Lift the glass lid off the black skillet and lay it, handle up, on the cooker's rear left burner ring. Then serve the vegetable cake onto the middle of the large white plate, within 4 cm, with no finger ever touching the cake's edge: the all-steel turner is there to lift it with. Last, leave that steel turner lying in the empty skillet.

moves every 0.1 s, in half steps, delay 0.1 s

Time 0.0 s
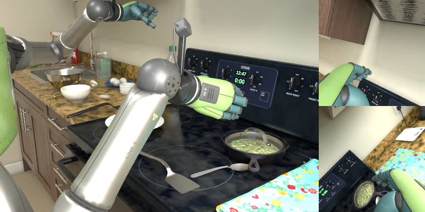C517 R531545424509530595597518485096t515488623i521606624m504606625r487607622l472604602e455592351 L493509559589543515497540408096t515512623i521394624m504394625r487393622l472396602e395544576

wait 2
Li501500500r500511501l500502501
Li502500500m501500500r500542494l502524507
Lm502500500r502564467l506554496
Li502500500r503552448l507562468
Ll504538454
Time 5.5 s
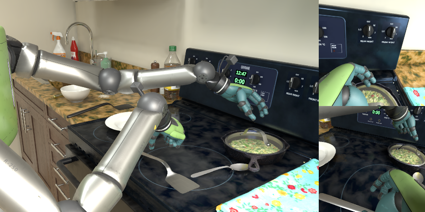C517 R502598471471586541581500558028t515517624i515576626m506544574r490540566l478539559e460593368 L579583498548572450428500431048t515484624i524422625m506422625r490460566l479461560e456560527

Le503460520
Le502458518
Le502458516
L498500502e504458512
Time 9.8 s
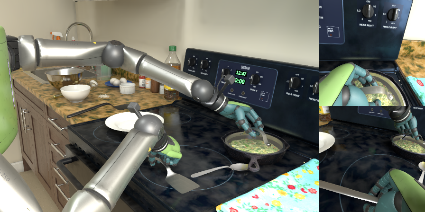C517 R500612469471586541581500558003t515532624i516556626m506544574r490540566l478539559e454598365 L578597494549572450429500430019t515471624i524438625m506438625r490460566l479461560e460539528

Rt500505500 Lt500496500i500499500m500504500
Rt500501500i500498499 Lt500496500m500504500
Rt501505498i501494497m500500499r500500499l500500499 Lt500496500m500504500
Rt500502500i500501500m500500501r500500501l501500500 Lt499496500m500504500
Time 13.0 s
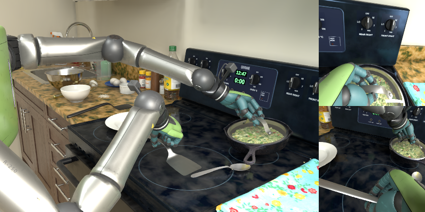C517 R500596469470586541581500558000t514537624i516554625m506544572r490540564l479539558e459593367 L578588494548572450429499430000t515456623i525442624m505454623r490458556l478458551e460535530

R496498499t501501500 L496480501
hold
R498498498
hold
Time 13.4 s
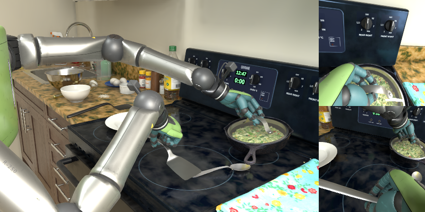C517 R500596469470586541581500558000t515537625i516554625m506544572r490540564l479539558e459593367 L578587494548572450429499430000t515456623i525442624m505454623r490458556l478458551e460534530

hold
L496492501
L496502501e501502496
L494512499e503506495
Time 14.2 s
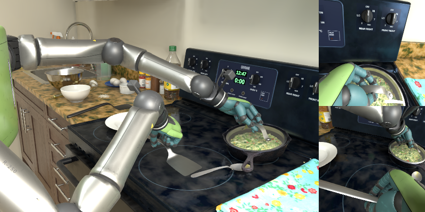C517 R500596469470586541581500558000t515537625i516554625m506544572r490540564l479539558e459593367 L578594494549572451429500430000t515456623i525442624m505454623r490458556l478458551e460538529

L496506501e503508494
L498504500e503506494
L498498502e501504496
L496490503e500498498
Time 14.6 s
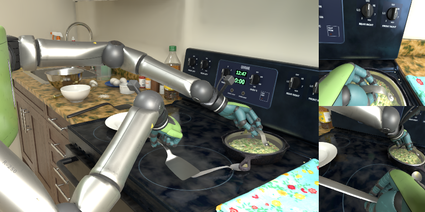C517 R500596469470586541581500558000t515537625i516554625m506544572r490540564l479539558e459593367 L578598494549572451429500430000t515456623i525443624m505454623r490458556l478458551e460540529

L494486503e500494500
L496480503e500492502
L496474503e500490502
L496472503e500488502
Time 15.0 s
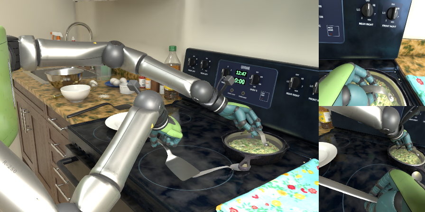C517 R500596469470586541581500558000t515537625i516554625m506544572r490540564l479539558e459593367 L578596494549572451429500430000t515456623i525443624m505454623r490458556l478458551e460539529

L496472503e500488502
L498474502e500488500
L498474500e500490500
Le500492500
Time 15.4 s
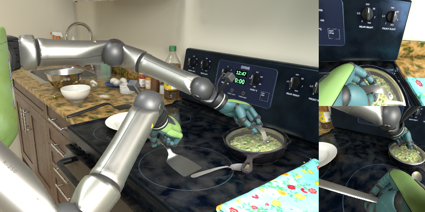C517 R500596469470586541581500558000t515537625i516554625m506544572r490540564l479539558e459593367 L578594494549572451429500430000t515456623i525443624m505454623r490458556l478458551e460538529

hold
hold
hold
hold
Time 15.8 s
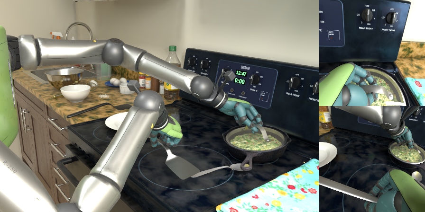C517 R500596469470586541581500558000t515537625i516554625m506544572r490540564l479539558e459593367 L578594494549572451429500430000t515456623i525443624m505454623r490458556l478458551e460537530

hold
R498504498 L496488503
R498514498 L498490502
R498526500 L498494502
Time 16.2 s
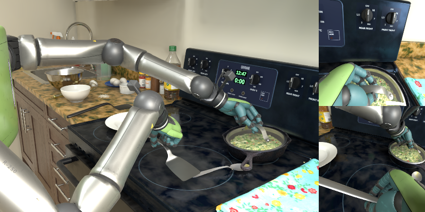C517 R500597469470586541581500558000t515537625i516554625m506544572r490540564l479539558e459594366 L578594494549572451429500430000t515456623i525443624m505454623r490458556l478458551e460538530

R498536500 L498498502
R498540500 L498500502
R498540498 L500500502
R498534498 L500496502
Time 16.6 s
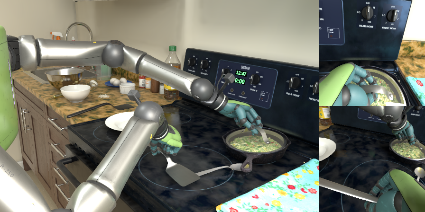C517 R500605469470586541581500558000t515537625i516554625m506544572r490540564l479539558e455597365 L578596494549572451429500430000t515456623i525443624m505454623r490458556l478458551e460540529

R498528498 L498494502
R498518500 L496492503
R498510500
Rt500501500
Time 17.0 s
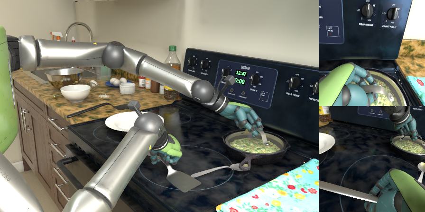C517 R500611469470586541581500558000t515537625i516554625m506544572r490540564l479539558e454598365 L578597494549572451429500430000t515455623i525443624m505454623r490458556l478458551e460540528

Rt500499500i500501500
Rt500498500i500502500
Rt500497500i500502500
Rt500497500i499503500
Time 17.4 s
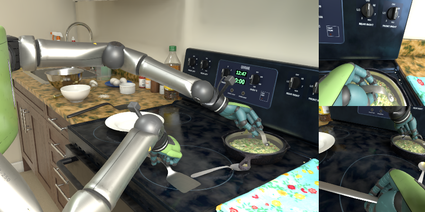C517 R500611469471586541581500558000t514535625i516556625m506544573r490540564l479539558e454598365 L578597494549572451429500430000t515455623i525443624m505454623r490458556l478458551e460540528

Rt500495500i499506500
Rt500491500i499512500m500500501r500500501l500500501
Rt500488500i499514500
Rr500500501
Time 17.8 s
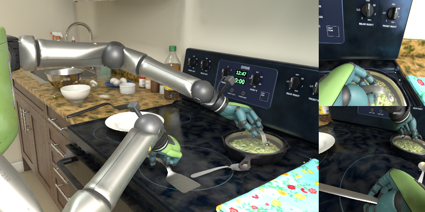C517 R500611469471586541581500558011t514528625i515564625m506544573r490540565l479539559e454598365 L578597494549572451429500430000t515455623i525443624m505454623r490458556l478458551e460540528

Rt501495500m500500501r500500501
Ri500502500
hold
hold
hold
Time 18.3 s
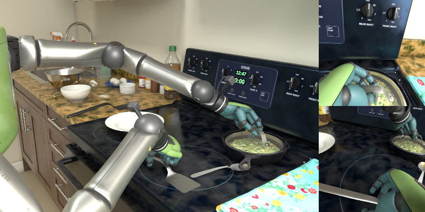C517 R500611469471586541581500558022t515521625i515572625m506544574r490540566l478539559e454598365 L578597494549572451429500430000t515455623i525443624m505454623r490458556l478458551e460540528

hold
R498490500
R498476500
R502458500
R510444497
R524436497500502498500
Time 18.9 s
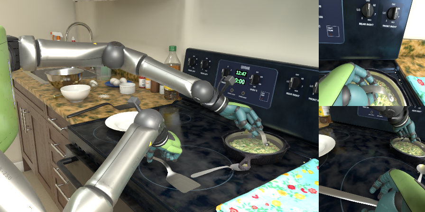C517 R500605469471586541581500558022t515521625i515572625m506544574r490540566l478539559e457595366 L578597494549572451429500430000t515455623i525443624m505454623r490458556l478458551e460540528

R536436495500504500500
R550446495500510500500
R556462494500516500500
R555480492500524500500
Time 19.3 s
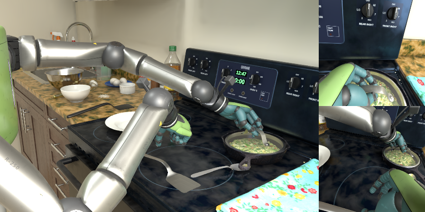C517 R511591468474586543585500552022t515521625i515572625m506544574r490540566l478539559e463589369 L578597494549572451429500430000t515455623i525443624m505454623r490458556l478458551e460540528

R554490493502530500500
R552496493502532500500
R552498493502534498500
R550500493500536498500
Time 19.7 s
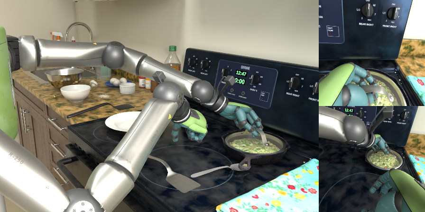C517 R522590467483586548594500534022t515521625i515572625m506544574r490540566l478539559e464588372 L578597494549572451429500430000t515455623i525443624m505454623r490458556l478458551e460540528

R548500494500536500500
R550500495502536500500
R550500493502536498500
R548500496500536498500e507490523
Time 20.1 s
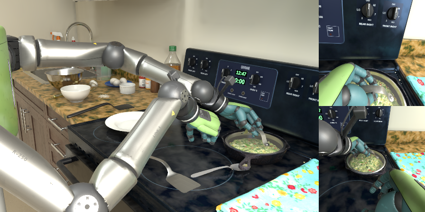C517 R534591465496586552600500507022t515521625i515572625m506544574r490540566l478539559e465588377 L578597494549572451429500430000t515455623i525443624m505454623r490458556l478458551e460540528

R548500496500536500500
R548500496502536500500
R550500493500534498500
R548500496500534498500
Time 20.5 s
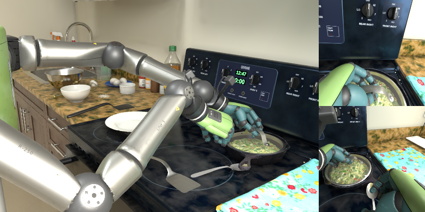C517 R547591464512585551597500478022t515521625i515572625m506544574r490540566l478539559e467585383 L578597494549572451429500430000t515455623i525443624m505454623r490458556l478458551e460540528

R550498497502536500500
R550500497502536500500
R548500496500534500500
R542500496500530498500e518464530
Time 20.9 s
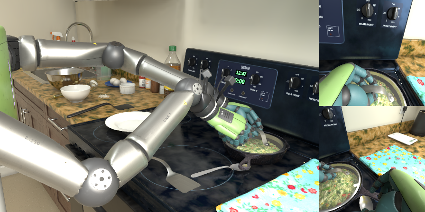C517 R559591463524585547588501453022t515521625i515572625m506544574r490540566l478539559e469580393 L578597494549572451429500430000t515455623i525443624m505454623r490458556l478458551e460540528

R534498497500526498500e521458517
R524498497500520500500e516466512
R516498498500512500500e512476511
R506500499500506500500e505488505
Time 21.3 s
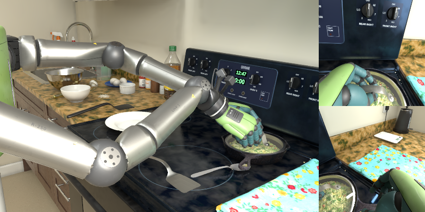C517 R565591462531585543580500441022t515521625i515572625m506544574r490540566l478539559e473573396 L578597494549572451429500430000t515455623i525443624m505454623r490458556l478458551e460540528

R500498500
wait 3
Ri500501500
Rt515507500i500511500m500499504r500500501
Rt540526492i501532496m498509530r499500517l500499506
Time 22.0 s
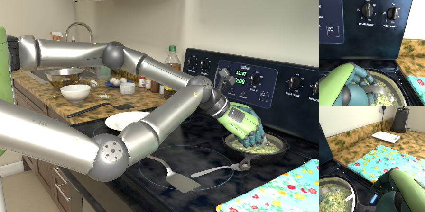C517 R566591462532585542579500439022t518522625i515574625m506544575r490540566l478539559e473572396 L578597494549572451429500430000t515455623i525443624m505454623r490458556l478458551e460540528

Rt551546477i505555484m496551551r496527548l497507530
Rt537560461i509554476m498596532r493578547l487542544
Rt502562455i508536479m500596500r493598516l478576524
Rt486541469i507515489m502558480l483571500
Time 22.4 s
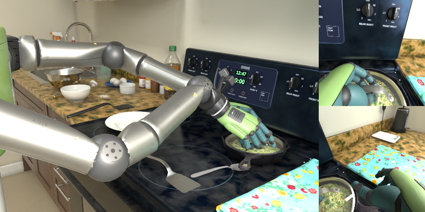C517 R566591462532585542579500439034t572573597i521631608m503613626r485587621l470559600e473572396 L578597494549572451429500430000t515455623i525443624m505454623r490458556l478458551e460540528

Rt489517488i504507494l494536490 Lt506466478m499514491
Rt499498502i499494507m500500499r500508493l500509493 Lt507467477m498513491
Rt498485510i491464523m499458518r501482511l501495503 Lt506467478i495516493r500499500
Rt488472513i491431528m500412503r504430512l506465511 Lm497513491
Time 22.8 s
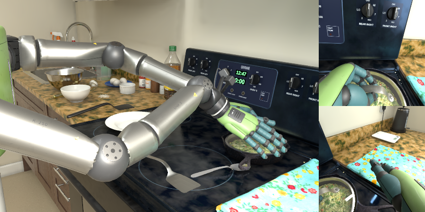C517 R566591462532585542579500439022t560597580i523630610m504638615r483635606l459613594e473572396 L578597494549572451429500430000t516456622i524443624m506454623r490458556l478458551e460540528

Rt475460508i495422516m502406468r507405479l515431493 Lt506468479m496512492
Rt466456496i499444500m503440450r506426454l517434466 Li499516493
Rt476471492r504470453l506461460 Lm495511492
Rt485483494i500495499l504490475 Lt506469478
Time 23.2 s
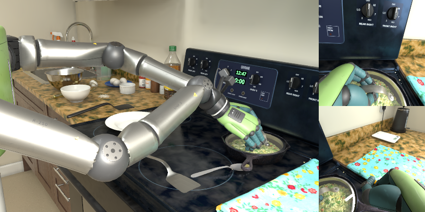C517 R566591462532585542579500439000t532555585i517551626m506545582r489541581l473541578e473572396 L578598494549572451429500430000t517456622i523445624m507454623r490457556l478458551e460540528

Rt494495497i500501500m500499496r500500492l504500493 Lm495510493
Rt497499498r500500497l502500495 L498488502500500500500
Rt499499499i500498499m500500499l501501496 Lt506471480i496514494
Rt499500498i500501500 Lt506471481
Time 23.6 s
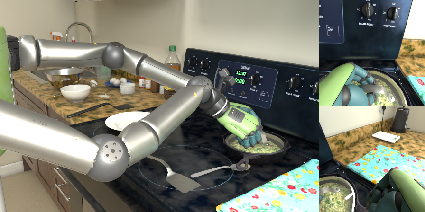C517 R566591462532585542579500439000t523544582i517547624m506543574r490540567l478538562e473572396 L578598494549572451429500430000t517455620i525445623m507454622r490457556l478458551e460540528

R498502500l500500499 Lt505470482m495511494
R501510504t499501499i500502501e502496502 Lt505469482m496511494
R503522510e503492504 Lm496511493
R506532515t499501499e505488505 Lm496512493
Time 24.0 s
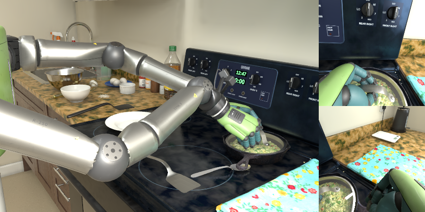C517 R566593463532585542579500439000t522544581i518547624m506543574r490540566l478539560e473572396 L578598494549572451429500430000t517455621i525445624m507455622r490457556l478458551e460540528

R506538517e505486509 Lt504468481
R506536513e505488507
R503532510e503490504 Lt504467481m497512492
R501520504e504492501
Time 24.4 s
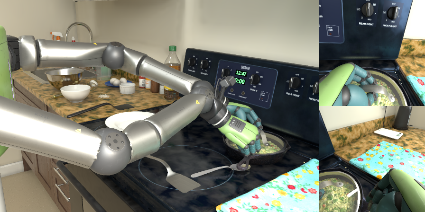C517 R568602466532585542579500439000t521544580i518548625m506543574r490540566l478539560e474569398 L578598494549572451429500430000t517455621i525445624m507455622r490457556l478458551e460540528

R498512500e504494497 L496484501
R498512498e503496495 L496482499504500499500t504467481m498513492
R496514499i499501500e503498494 L495480495508500499500
R495516495e503500492 L495478491510498499500
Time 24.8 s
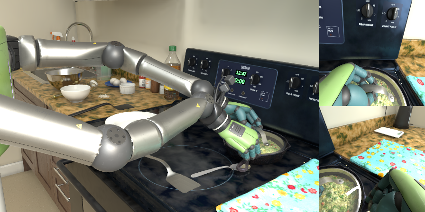C517 R568603466533585542579500439000t521544580i518546624m506543574r490540566l478539560e475567397 L578597494549573452429501430000t516454622i525445624m506455622r490457556l478458551e460539528

R495516493e501502490 L494476489512498498500
R493518493 L494476487516498498500e507480489
R493518493i499503501 L492474487516498498500e506480487
R493520493i499503501 L492474485516500498500e507480489
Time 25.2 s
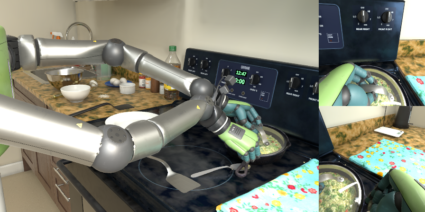C517 R568604465533584543579500439000t521544580i518546624m506543574r490540566l478539560e475568395 L577594491550577460430509430000t516454622i525445624m506455622r490457556l478458551e461536526

R493520493 L492476487514500498500e507482489
R493522495i499504501 L494476489512498498500e505484489
R495524497 L495476493508498499500e503486492
R496526499 L495472495504500499500e501486496
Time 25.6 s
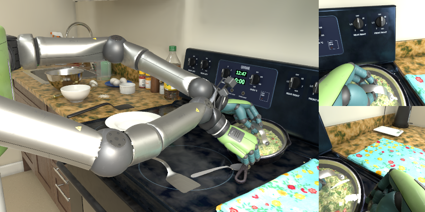C517 R567606464533584543579500439000t521544580i518544623m506543574r490540566l478539560e475569394 L576593489550581469430517430000t516454622i525445624m506455622r490457556l478458551e462534525

R494526499i498508503 L497468492e500486498
R494528501i498509503 L497464492e500484500
R496530501i498510503 L497460492e500482500
L499458492e500480500
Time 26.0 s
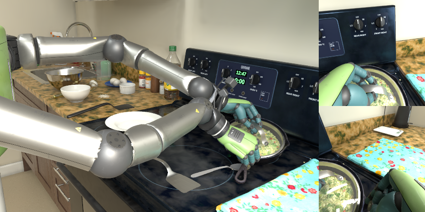C517 R567606464533584543579500439000t521544580i518543623m506543574r490540566l478539560e475569393 L575592489549582470430517430000t516455622i525444624m506455622r490457556l478458551e462533525

R494534503i498509503 L501458492e500482500
Ri498512504 Le500484500
Ri497513504
Ri498512504
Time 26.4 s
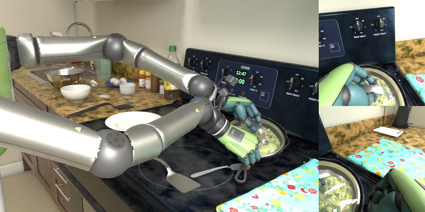C517 R568605464533584543579499439000t521544580i518542622m506543574r490540566l478539560e475569393 L575591488549582470430517431000t516455622i525444624m506455622r490457556l478458551e462533525

Ri497513504
Ri497514504
Ri497515504 L501464496500506498500
R494538503i497516504 L501462496500510500500
Ri497517505 L502462498500510500500
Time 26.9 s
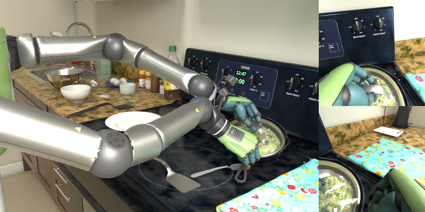C517 R567605464533584543579500439000t521544580i518544623m506543574r490540566l478539560e475569393 L575591488547582469428516433000t516455623i525443625m506456622r490457556l478458551e462533525

Ri497517505 L502462498500508498500
Ri497518505 L502462498
Ri496518505
Ri496519505 L502462498499498496500
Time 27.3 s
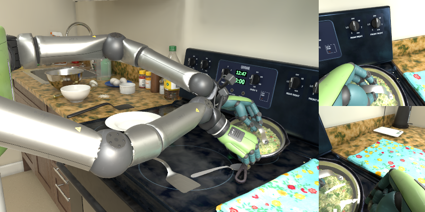C517 R568605464534584543579499439000t521544580i518544623m506543574r490540566l478539560e475569393 L575591488546583468426516435000t516455623i526443625m506456622r490457556l478458551e462532526

Ri496520505 L502460498499492494500
L500460498497490492500e501484496
Ri496520505 L500462498497490492500e501484496
Ri496521505 L502462498497490492500e501486496
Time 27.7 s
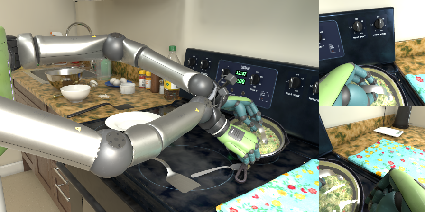C517 R567605464533584543580500439000t521544580i518544623m506543574r490540566l478539560e475569393 L575590489550581471431517429000t516455623i526443625m506456622r490457556l478458551e462532525

L502462498499492492500e501488496
Ri496522505 Le500486498
L502460498
Ri496523505 L502460500500504498500
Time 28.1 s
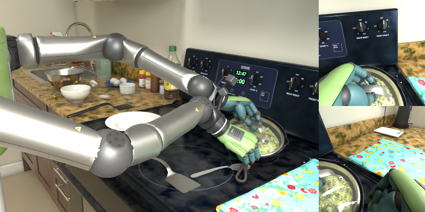C517 R567605464534584543580499439000t521544580i518544623m506543574r490540566l478539560e475569393 L575590489551581471432518428000t515455623i526444625m506456622r490457556l478458551e462533524

L502460500500508500500
Ri496524505 L504460499500508500500
L504460499500510500500
Ri496524505 L502462502500510500500
